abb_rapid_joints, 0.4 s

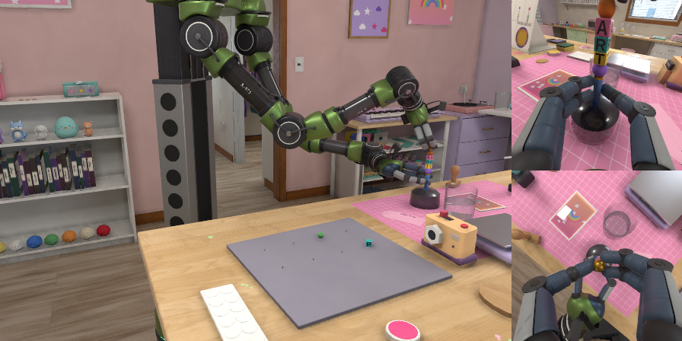R joints -9 37 83 33 -87 102, 752 -72 177, 44 -4 -90, -8 -100 1, 8, tips 0 -12 129, 12 13 130, -12 13 130. L joints -15 21 65 86 -50 5, 741 -72 81, 90 -42 -14, -43 -90 0, 7, tips 0 14 145, 12 -11 146, -12 -10 146. Torso joints 551. Base. Camera 635 -1369 467, -31 91 -28, 95 32 -2
T_ROB_R: MoveAbsJ [-8.9,37.4,83.2,32.7,-86.5,102.2], vmax, fine, tool0;
T_ROB_R: g_MoveTo 7.9;
T_ROB_R: Set_thumb [0.0,-12.0,128.8];
T_ROB_R: Set_index [11.5,12.8,130.1];
T_ROB_R: Set_middle [-11.5,13.2,130.0];
T_ROB_L: MoveAbsJ [-15.3,20.7,65.2,85.6,-50.0,4.7], vmax, fine, tool0;
T_ROB_L: g_MoveTo 6.9;
T_ROB_L: Set_thumb [0.0,13.5,145.2];
T_ROB_L: Set_index [11.5,-10.8,146.2];
T_ROB_L: Set_middle [-11.5,-10.2,146.1];
Set_torso [551.0];
Set_base [0.0,0.0,0.0];

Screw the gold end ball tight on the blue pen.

T_ROB_R: MoveAbsJ [-18.6,39.1,80.0,-8.3,-72.9,151.8], vmax, fine, tool0;
T_ROB_R: g_MoveTo 0.0;
T_ROB_R: Set_thumb [0.0,-10.0,127.9];
T_ROB_R: Set_index [11.5,10.7,129.0];
T_ROB_R: Set_middle [-11.5,11.1,128.9];
T_ROB_L: MoveAbsJ [-15.4,20.8,65.1,85.7,-50.0,4.6], vmax, fine, tool0;
T_ROB_L: g_MoveTo 0.0;
T_ROB_L: Set_thumb [0.0,4.1,141.8];
T_ROB_L: Set_index [11.5,-4.1,143.8];
T_ROB_L: Set_middle [-11.5,0.0,142.0];
Set_base [0.1,0.1,0.0];
